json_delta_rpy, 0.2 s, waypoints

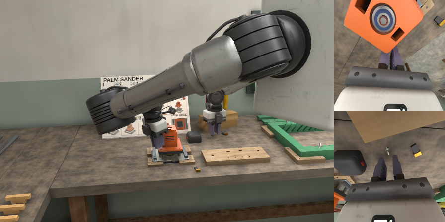R 533 -279 34, 0 0 -100, -38 -93 0, 18. L 528 63 88, -2 -16 -99, -99 12 0, 8. Base. Camera -254 717 564, 70 -63 -32, -67 -74 -2

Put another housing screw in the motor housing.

{"right": {"position": {"x": 0.2, "y": 0.5, "z": 0.9}, "rotation": {"roll": 0.2, "pitch": 0.0, "yaw": 0.5}}, "left": {"position": {"x": -0.1, "y": 2.8, "z": -8.0}, "grip": 0.00}, "base": {"forward": 0.1, "left": 0.0, "turn_left": 0.0}}
